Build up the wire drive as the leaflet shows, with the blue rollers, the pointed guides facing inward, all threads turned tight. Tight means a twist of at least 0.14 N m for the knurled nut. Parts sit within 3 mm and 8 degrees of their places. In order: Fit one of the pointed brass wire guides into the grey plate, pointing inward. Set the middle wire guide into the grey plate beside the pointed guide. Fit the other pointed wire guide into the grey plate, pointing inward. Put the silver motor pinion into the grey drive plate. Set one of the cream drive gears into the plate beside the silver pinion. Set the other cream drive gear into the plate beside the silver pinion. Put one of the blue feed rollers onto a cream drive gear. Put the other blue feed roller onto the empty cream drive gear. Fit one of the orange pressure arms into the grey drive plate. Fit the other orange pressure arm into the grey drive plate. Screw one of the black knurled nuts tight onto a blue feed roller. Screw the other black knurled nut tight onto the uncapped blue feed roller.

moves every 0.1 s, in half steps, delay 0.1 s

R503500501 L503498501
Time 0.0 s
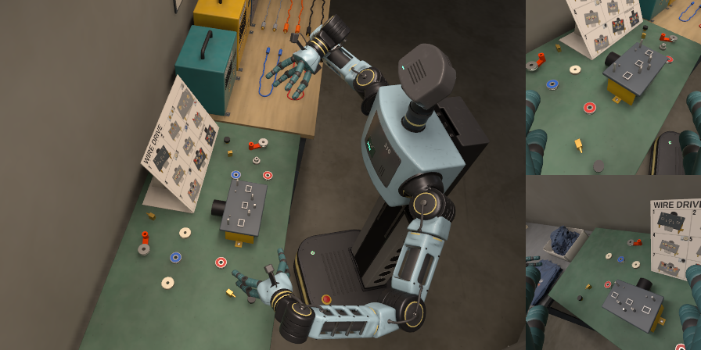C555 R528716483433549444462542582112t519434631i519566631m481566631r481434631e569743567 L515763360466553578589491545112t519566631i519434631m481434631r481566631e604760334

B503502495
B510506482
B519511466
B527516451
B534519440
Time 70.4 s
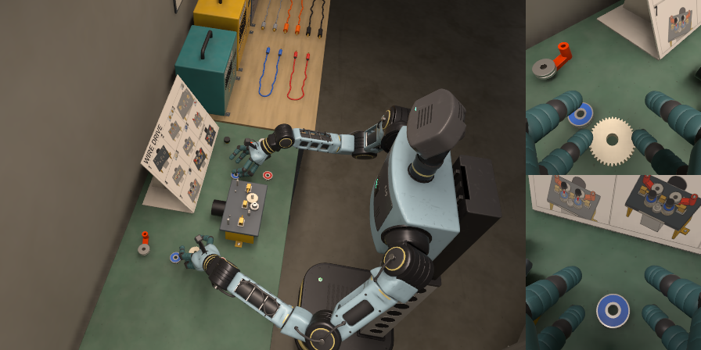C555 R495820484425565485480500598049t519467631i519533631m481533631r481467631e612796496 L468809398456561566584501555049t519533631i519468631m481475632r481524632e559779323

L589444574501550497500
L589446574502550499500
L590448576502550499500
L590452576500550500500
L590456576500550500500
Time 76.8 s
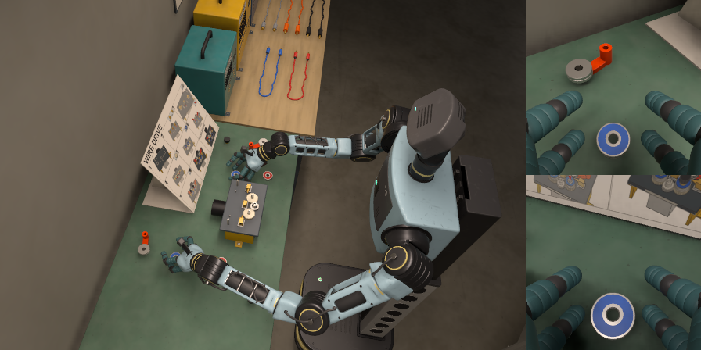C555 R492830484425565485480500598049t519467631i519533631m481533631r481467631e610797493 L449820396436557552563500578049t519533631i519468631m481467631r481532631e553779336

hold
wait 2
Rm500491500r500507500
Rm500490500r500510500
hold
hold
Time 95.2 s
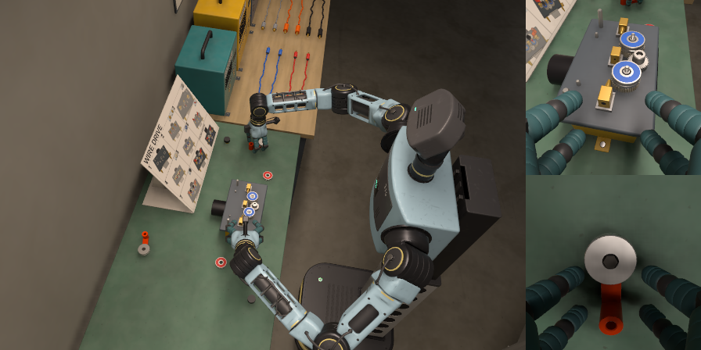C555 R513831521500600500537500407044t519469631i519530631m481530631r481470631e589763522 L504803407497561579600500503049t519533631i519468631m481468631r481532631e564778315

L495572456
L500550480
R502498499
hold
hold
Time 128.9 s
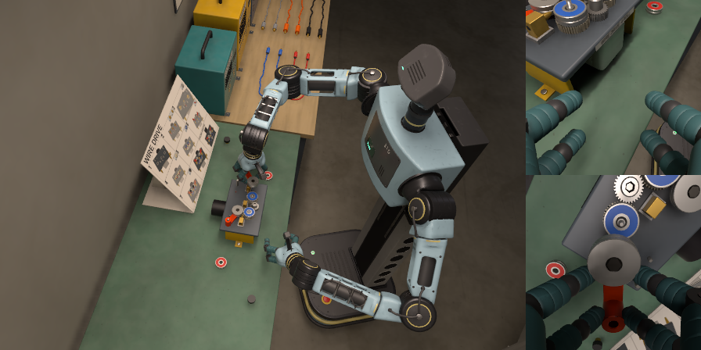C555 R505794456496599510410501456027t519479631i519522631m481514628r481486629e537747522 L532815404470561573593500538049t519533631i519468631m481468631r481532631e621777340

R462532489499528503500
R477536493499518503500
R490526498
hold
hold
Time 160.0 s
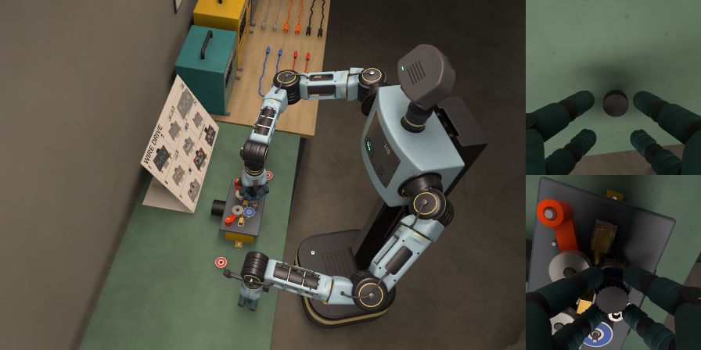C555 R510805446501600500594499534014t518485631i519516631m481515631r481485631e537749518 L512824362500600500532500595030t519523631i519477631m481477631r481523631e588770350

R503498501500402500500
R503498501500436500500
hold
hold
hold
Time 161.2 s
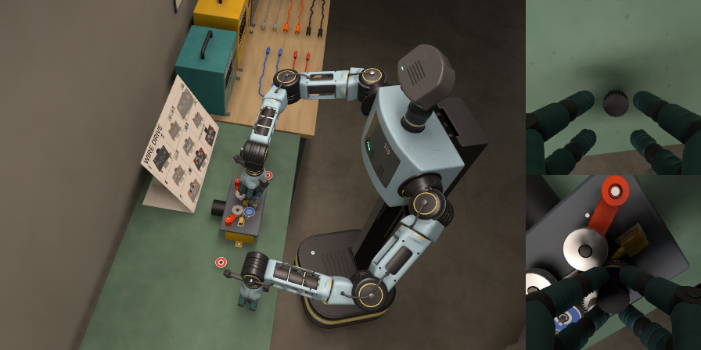C555 R510805446500600500571499570007t518489631i519512631m481512631r481489631e537748518 L512824362500600500532500595030t519523631i519477631m481477631r481523631e588770350

R503500501500582500500t500504500i500496500m500496500r500505500e501504497
R503500503500606500500t500501500i500496500m500496500r500504500
R503498503500622500500t500499500i500496500m500496500
R503498503500632500500t500506498i500493497m500492497r500509496
R503498501500636500500t500517491i500479487m500476486r500524485e501508497
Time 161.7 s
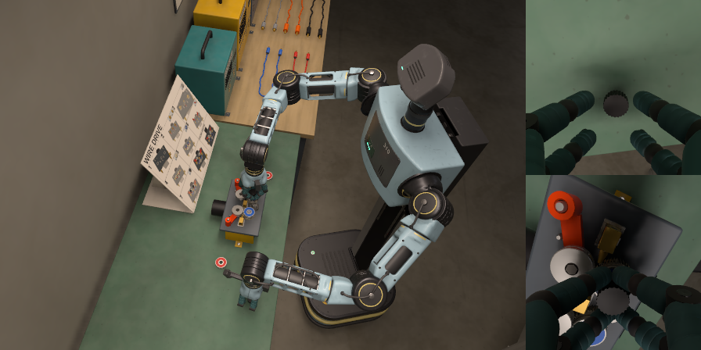C555 R510805446500600500598500518000t518491631i519506631m481508631r481494632e537749518 L512824362500600500532500595030t519523631i519477631m481477631r481523631e588770350

R503500501500638500500t500526484i500467475m500465473r500536472
R503498501500638500500t500527482i500465471m500462469r500538468
R503498501500638500500m500463470
R503498501500638500500
R503498501500640500500e502510495
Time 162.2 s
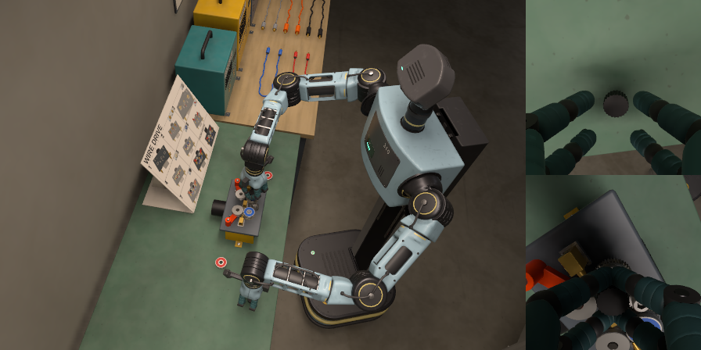C555 R510805446500600499571500429000t518494630i519504629m481505630r481496631e538752518 L512824362500600500532500595030t519523631i519477631m481477631r481523631e588770350

R503496501500640500500
R503498501500638500500
R503498503499638498500
R503498503500638500500
R503498503500638500500
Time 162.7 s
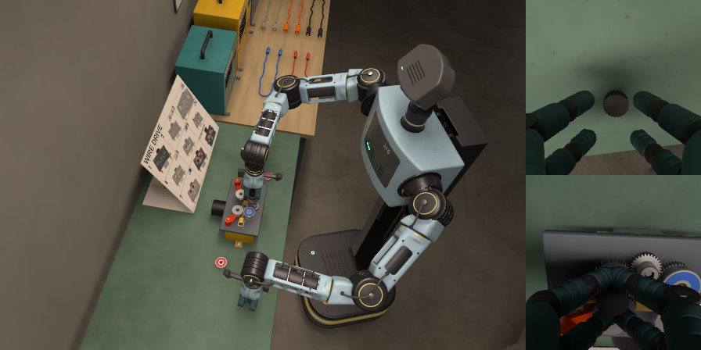C555 R510805446500600500471500404000t518495630i519504629m481505630r481496631e539755517 L512824362500600500532500595030t519523631i519477631m481477631r481523631e588770350

R503498501500638500500e504512494
R503498501500638500500
R503498501500640500500
R503498503500640500500
R503496503500638500500
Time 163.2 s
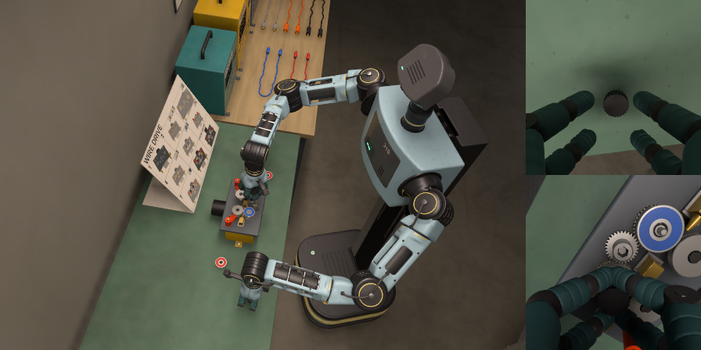C555 R510805446500600500408500461000t518495630i519504629m481505630r481496631e539758516 L512823362500600500532500595030t519523631i519477631m481477631r481523631e588770350

R503498501501638502500
R503498501501638502500e505516491
R503498501501638502500
R503496503500638500500
R503496503500638500500
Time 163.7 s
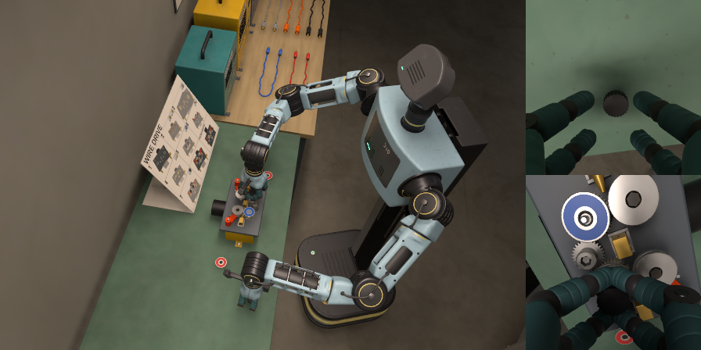C555 R510805446500600501416499555000t518495630i519504629m481505630r481496631e541762515 L512824362500600500532500595030t519523631i519477631m481477631r481523631e588770350

R503498501500638500500
R505498502501636502500e509520487
R504496500501620502500
R503496503500598500500
R503498501500564500500
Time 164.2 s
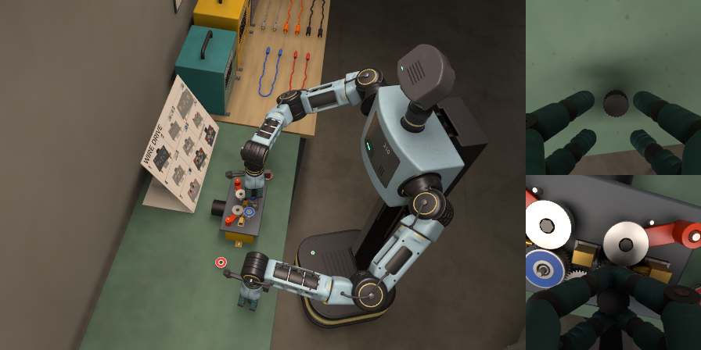C555 R510805446500600500497500600000t518495630i519504629m481505630r481496631e543767513 L512823362500600500532500595030t519523631i519477631m481477631r481523631e588770350

hold
Rt500523485i500468475m500466473r500535472
Rt500519489i500473482m500471480r500530479
Ri500474483m500472481r500529480
Rt500518490i500475483
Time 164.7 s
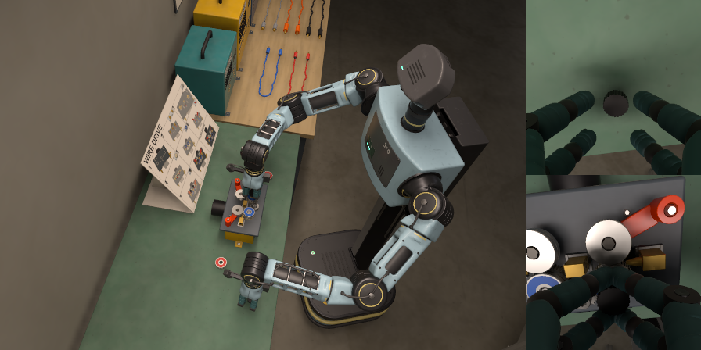C555 R510805446500600500524500597000t519494630i519504630m481506630r481496631e544768512 L512824362500600500532500595030t519523631i519477631m481477631r481523631e588770350

hold
R503496503500498500500m500473482r500528481
R503496503500486500500t500512494i500482489m500480488r500520487
R503498501500468500500t500500498i500498497m500496496r500503496
R503498501500440500500t500492501i500509501m500508500r500491500
R503498501500416500500t500491502i500510502m500509501r500490501
R503498501500390500500t500493502i500509502
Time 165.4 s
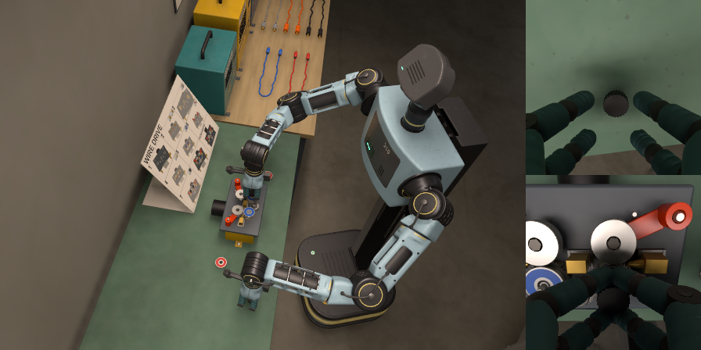C555 R510805446500600501509499600000t519492629i519507629m481507630r481493630e543767512 L512824362500600500532500595030t519523631i519477631m481477631r481523631e588770350

R503498503500372500500i500507501e488474512
R502498504498360501500t500499500i500503500r500498500
R502498504498356501500i500501500
R501498502499354498500
R501498502500354500500i500499500
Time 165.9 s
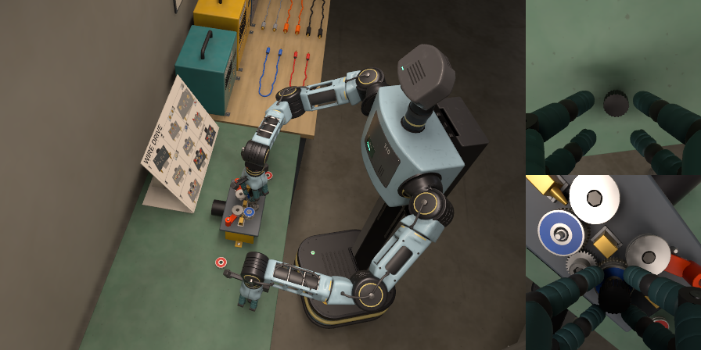C555 R510805446499600501422499563015t519485631i519516631m481515631r481485631e541762515 L512824362500600500532500595030t519523631i519477631m481477631r481523631e588770350

R503498501500354500500e490474507
R503500501500352500500
R501498502499352498500
R501498502499354498500
R502498504499354498500
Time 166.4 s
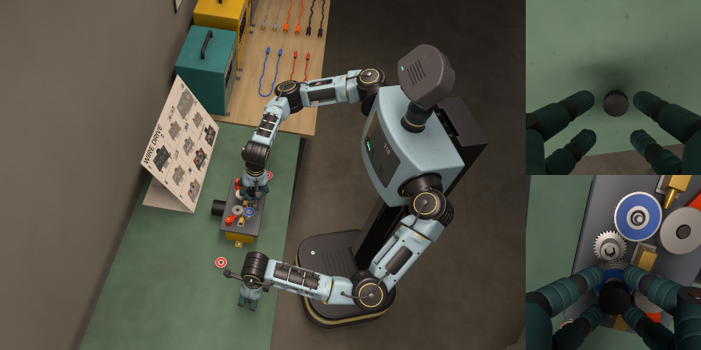C555 R510805445499600500403499474014t519485631i519515631m481515631r481485631e539758516 L512824362500600500532500595030t519523631i519477631m481477631r481523631e588770350

R503498501500354500500
R503500501498352501500e494480501
R503498501498352501500
R501498502500352500500
R502498504500354500500
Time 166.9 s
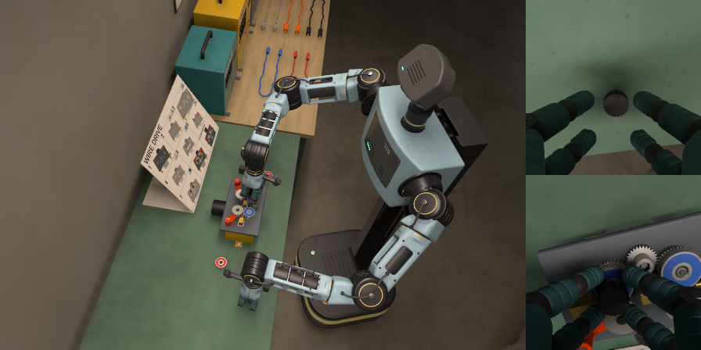C555 R510805445500600499483499401014t519485631i519515631m481515631r481485631e538754518 L512823362500600500532500595030t519523631i519477631m481477631r481523631e588770350

R501498502500354500500
R501500502500354500500e496482500
R503500501500352500500
R503498501500352500500
R503498501500352500500
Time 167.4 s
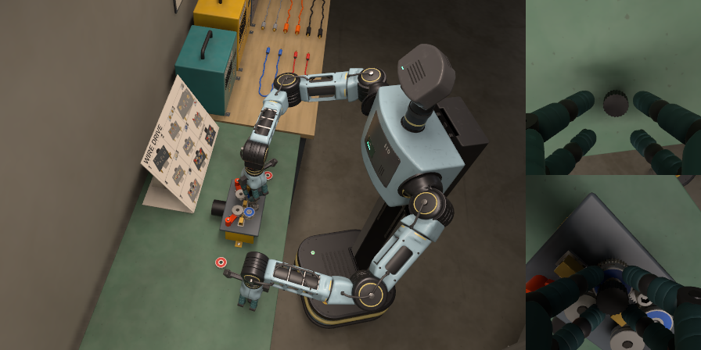C555 R510805446500600500569499428014t519485631i519515631m481515631r481485631e538752518 L512824362500600500532500595030t519523631i519477631m481477631r481523631e588770350

R503498501498352501500
R501498502498352501500
R503500503498356501500e495482498
R503500503500374500500
R503498501501400502500
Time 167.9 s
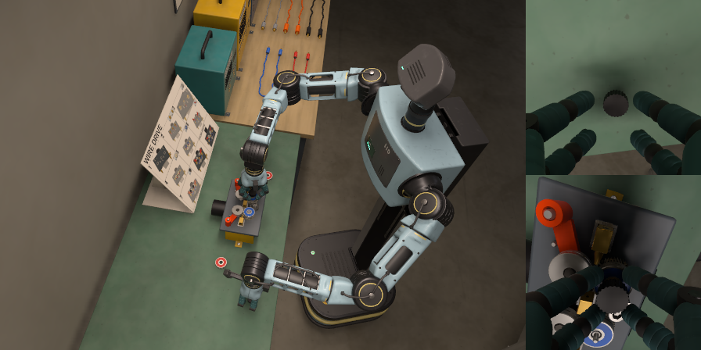C555 R510805446501600500597499524014t519485631i519515631m481515631r481485631e537749518 L512824362500600500532500595030t519523631i519477631m481477631r481523631e588770350

R503498501500436500500
hold
hold
R501498502
hold
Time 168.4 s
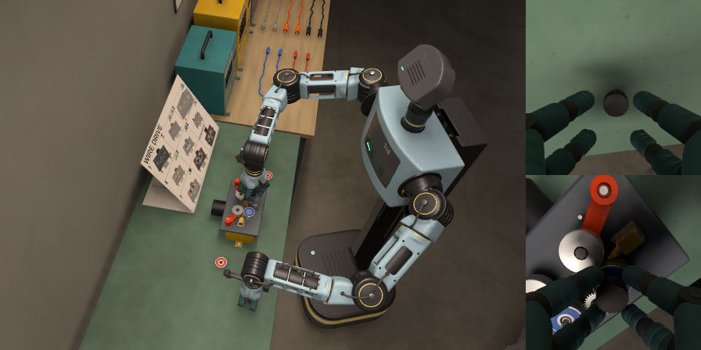C555 R511805446501600500576499565014t519485631i519515631m481515631r481485631e537748517 L512823362500600500532500595030t519523631i519477631m481477631r481523631e588770350

hold
Rt500506500i500495500m500495500r500505500
hold
Rt500506500i500495500m500495500r500505500
Rt500506500i500495500m500495500r500505500
Rt500504500i500495500m500495500r500505500
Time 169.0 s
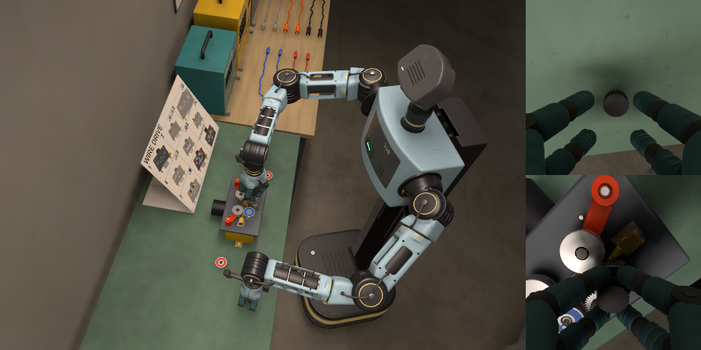C555 R510805446501600500576499565003t519491632i519510631m481510631r481490631e537747517 L512824362500600500532500595030t519523631i519477631m481477631r481523631e588770350

Rt500500499i500495500m500495500r500505500
Rt500506497i500493497m500494497r500506497
Rt500513494i500484491m500484491r500516491
Rt500519490i500476484m500475484r500525484
Rt500520488i500472481m500472481r500528481
R503498501500508500500i500473482
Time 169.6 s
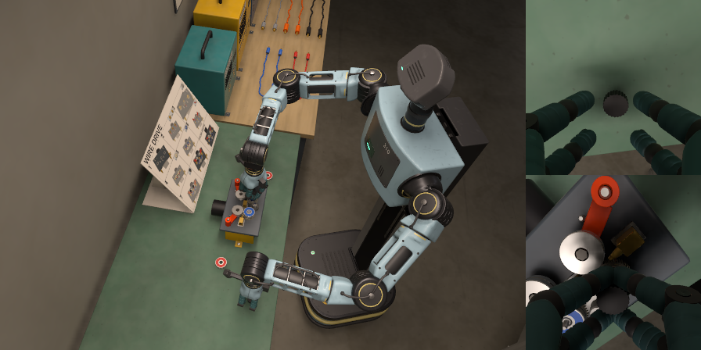C555 R510805446501600500576499565000t519495630i519506630m481505630r481495630e537748517 L512824362500600500532500595030t519523631i519477631m481477631r481523631e588770350

R503498501500522500500r500527482
R503498501500546500500
R503498501501570502500
R503498501501596502500
R503498501500620500500t499519488i500471480m500472480r500528480
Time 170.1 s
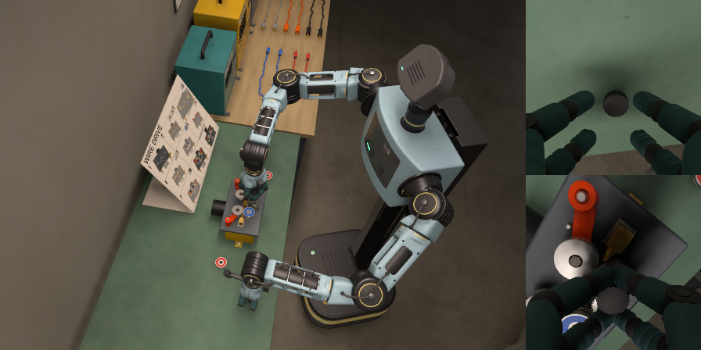C555 R510805446501600500594499535000t519496630i519506630m481505630r481495630e537749518 L512824362500600500532500595030t519523631i519477631m481477631r481523631e588770350

R503498501500634500500t499522486i500468476m500469476r500532476
R503498501500644500500t499524484i500465473m500466473r500534473
R503498501500646500500t500525483i500464471m500465471r500536471e504512498
R503498501500648500500
R503498501500648500500
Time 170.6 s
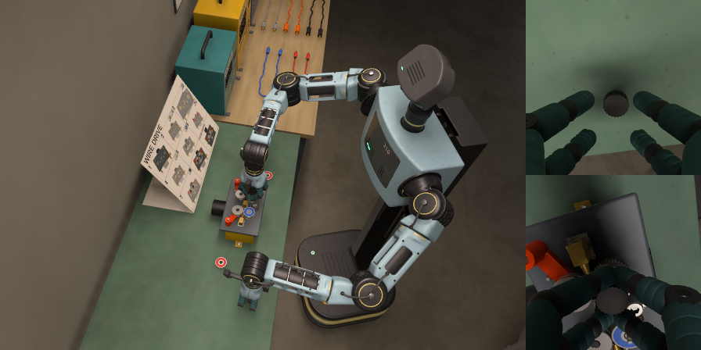C555 R510805446500600500586499449000t519496630i519505630m481505630r481495630e537751518 L512823362500600500532500595030t519523631i519477631m481477631r481523631e588770350

R503498501500648500500e503512497
R503498503500646500500t499525483
R503498503500646500500
R503500503500648500500r500535471
R503498503500648500500e502512495
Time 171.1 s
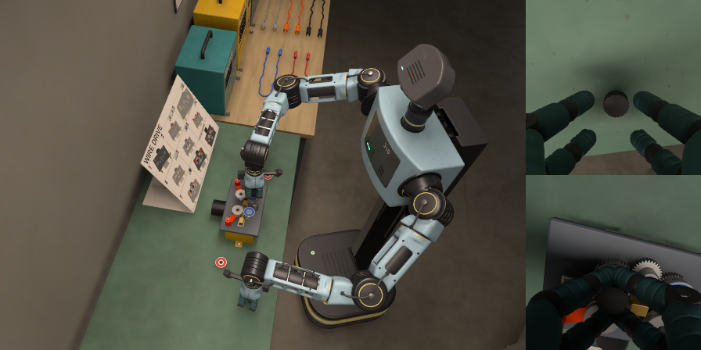C555 R510805445500600500500500400000t519496630i519505630m481505630r481495630e538754517 L512824362500600500532500595030t519523631i519477631m481477631r481523631e588770350

R503498503500648500500
R503498503500648500500
R503498503500648500500
R503498503500648500500
R503498501500646500500
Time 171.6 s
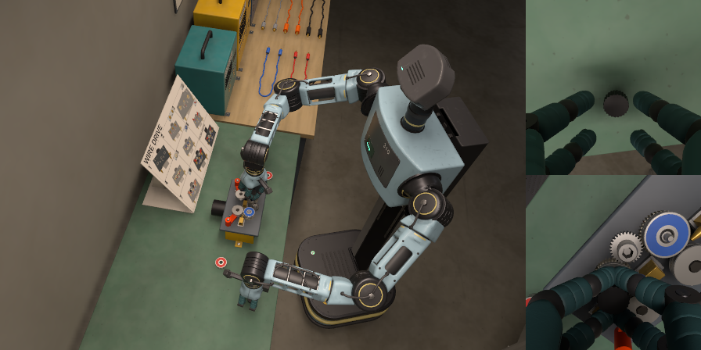C555 R510805446500600500413500450000t519496630i519505630m481505630r481495630e539757517 L512824362500600500532500595030t519523631i519477631m481477631r481523631e588770350

R503498501500646500500e505514491
R503500501500648500500
R503498501501648502500
R504498500500648500500
R503498501500648500500
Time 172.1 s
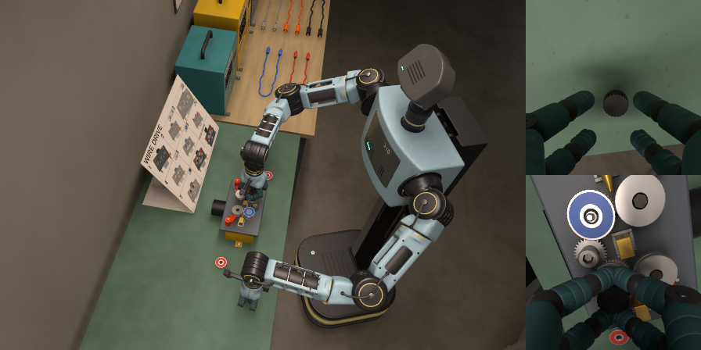C555 R510805446500600500413500550000t519496630i519505630m481505630r481495630e540761515 L512823362500600500532500595030t519523631i519477631m481477631r481523631e588770350

R503500501500646500500
R503498501501646502500e509520487
R503498501503636501500
R503498501500616500500
R503498501500584500500
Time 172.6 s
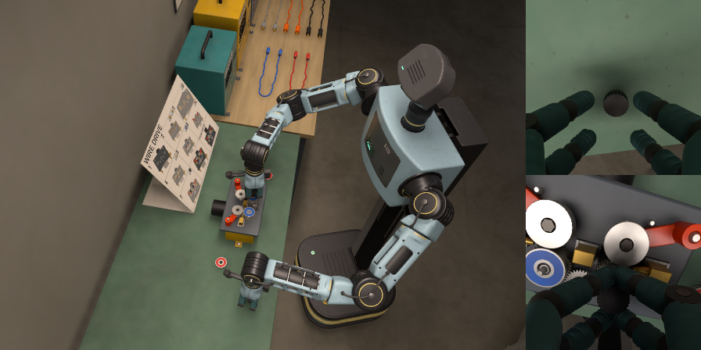C555 R510805446500600500504500600000t519496630i519505630m481505630r481495630e543767513 L512823362500600500532500595030t519523631i519477631m481477631r481523631e588770350

R503500501500548500500
hold
Rt500520487i500470478m500470478r500530478
Rt500518490i500473482m500474482r500526482
R503498501
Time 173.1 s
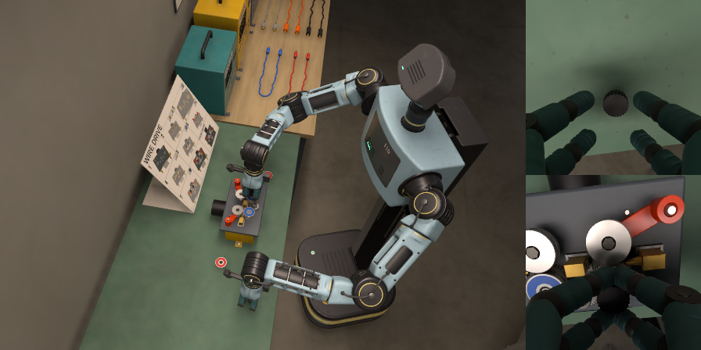C555 R510805446501600500524500597000t519496630i519506630m481505630r481495630e544768512 L512824362500600500532500595030t519523631i519477631m481477631r481523631e588770350

R503498501500498500500m500474483r500526483
R503498501500484500500t499511493i500481488m500481488r500518488
R503498501500466500500t499499499i500496497m500497497r500503497
R503498501500440500500t500490501i500508501m500509501r500491501
R503498501500418500500t500490501i500509501m500510501r500491501
R503498501498394501500t500492501
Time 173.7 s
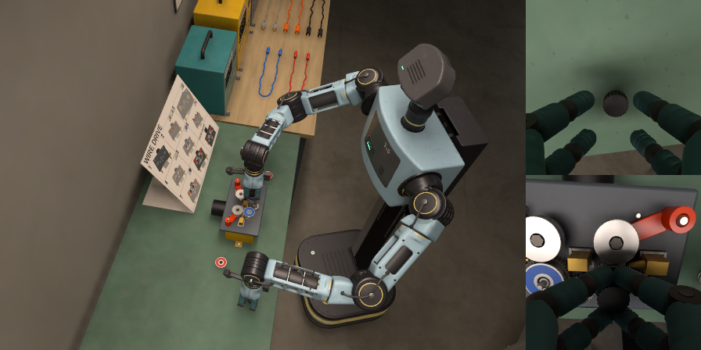C555 R510805445501600501503499600002t519490630i519509630m481509630r481491630e543767512 L512823362500600500532500595030t519523631i519477631m481477631r481523631e588770350

R503500503498376501500e488476512
R502498504498364501500
R502500504500360500500
R501498502500358500500
R501498502500358500500
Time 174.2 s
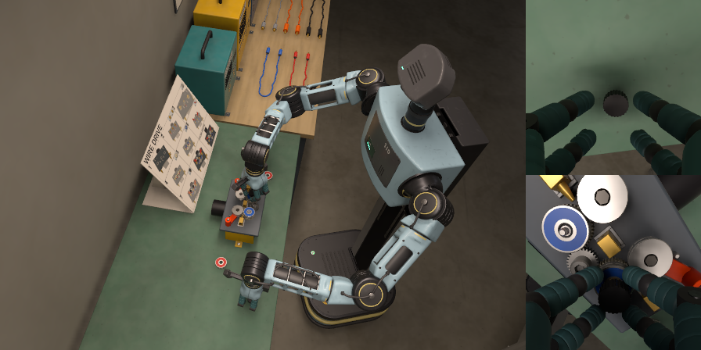C555 R510805446500600501418499557014t519485631i519515631m481515631r481485631e541762515 L512823362500600500532500595030t519523631i519477631m481477631r481523631e588770350

R501498502500358500500
R503498501500358500500e493478508
R503498501499358498500
R503500503499358498500
R501500502499358498500
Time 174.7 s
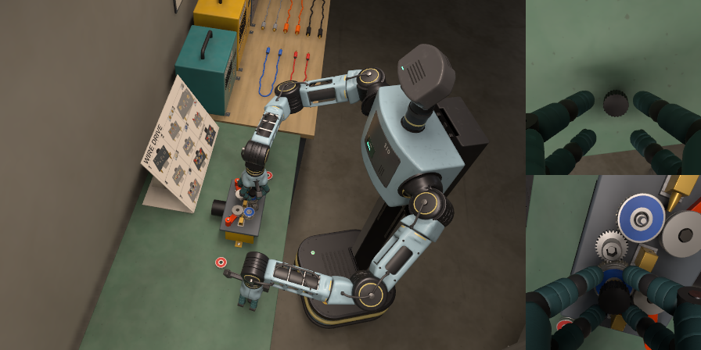C555 R510805445499600500408500461014t519485631i519515631m481515631r481485631e539758516 L512823362500600500532500595030t519523631i519477631m481477631r481523631e588770350

R501498502498358501500e494478505
R501498502498358501500
R503498501500358500500
R503498501500358500500
R501498502500358500500
